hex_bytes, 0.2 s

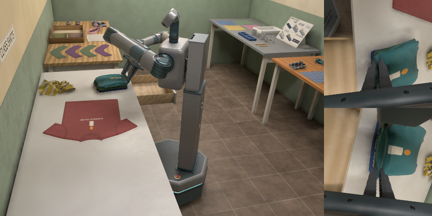R -274 954 2267, -47 85 -24, -79 -52 -33, 8. L -224 954 2148, -48 86 -18, -79 -51 -34, 7. Base. Camera 1805, 2 49 87, 100 -4 0

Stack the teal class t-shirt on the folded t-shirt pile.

8027FC7FE80A7EF7F4DCE8037F27F4800800800CCB800800800
